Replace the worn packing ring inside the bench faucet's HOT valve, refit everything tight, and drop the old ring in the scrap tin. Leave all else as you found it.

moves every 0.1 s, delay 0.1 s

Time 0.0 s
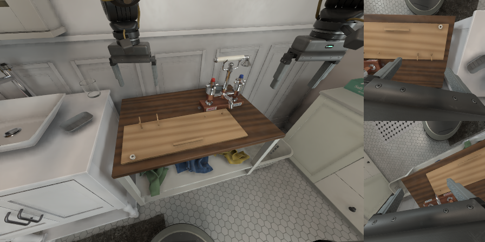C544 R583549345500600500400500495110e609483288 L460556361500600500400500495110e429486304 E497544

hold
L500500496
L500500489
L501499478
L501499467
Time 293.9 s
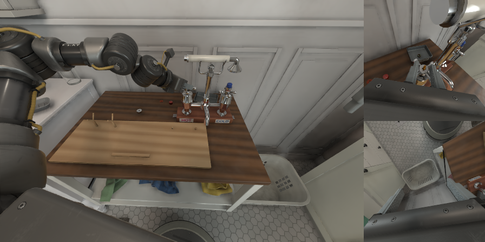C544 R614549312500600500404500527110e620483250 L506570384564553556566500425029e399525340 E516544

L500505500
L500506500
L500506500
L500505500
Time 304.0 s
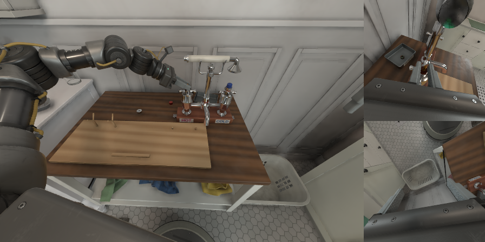C544 R614550312500600500404500527110e620483250 L506571383584553511513500401018e394534340 E516544

hold
hold
L500501500500500500510
hold
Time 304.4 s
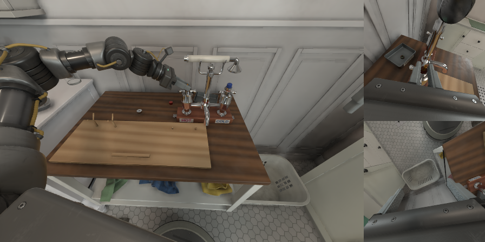C544 R614550312500600500404500527110e620483250 L506571383584553511513500401018e394534340 E516544

hold
hold
L500496500
L500490500
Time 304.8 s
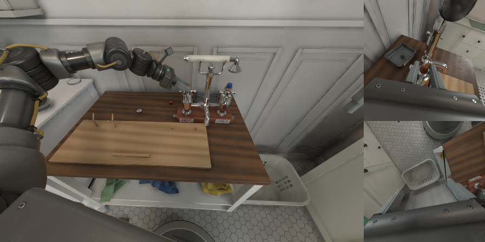C544 R614550312500600500404500527110e620483250 L506571383584553511513500401028e394534340 E516544

L500481500
L498473500e500482495
L489472501500501500512e495482492
L474480502500503501500e486490489
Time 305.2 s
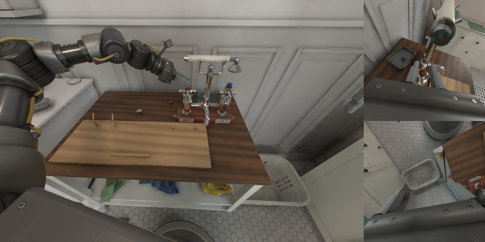C544 R614549312500600500404500527110e620483250 L505562383584553510512500401028e394529338 E516544

L458491505500504501500e477498486
L447498507500505500500
L442504507500505500500
L442507507500505500500
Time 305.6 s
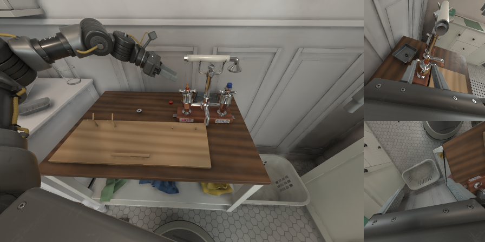C544 R614549312500600500404500527110e620483250 L487560385584553506506500400040e384529332 E516544

L443512507500506500500
L444515507500507500500
L445522506499507500500
L448527506500507500500
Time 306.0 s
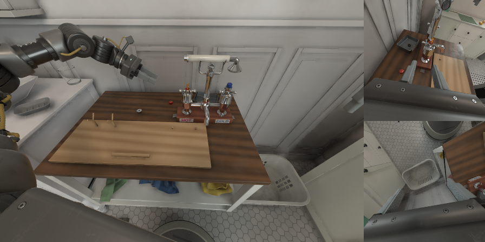C544 R614549312500600500404500527110e620483250 L464566388585553498498500400040e376532327 E516544

L453534505500506500500
L458540505500506501500
L464547504500506501500
L471552503500506501500
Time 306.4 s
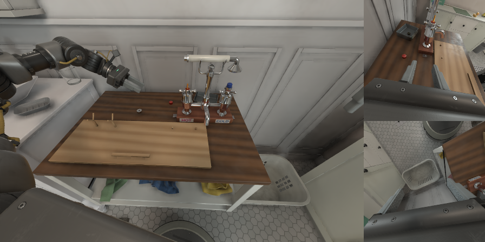C544 R614549312500600500404500527110e620483250 L448581390584553491490500401040e375536327 E516544

L480553501500505500500
L487552500500505500500
L493544500500504500500
L497532500
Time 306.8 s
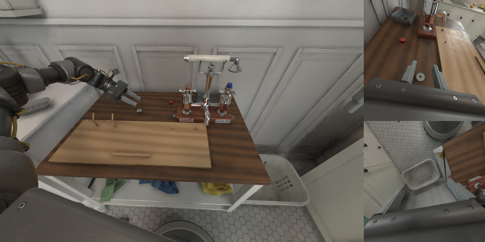C544 R614549312500600500404500527110e620483250 L442598390584553486484500401040e377541329 E516544

L499518500500501501500
hold
hold
hold
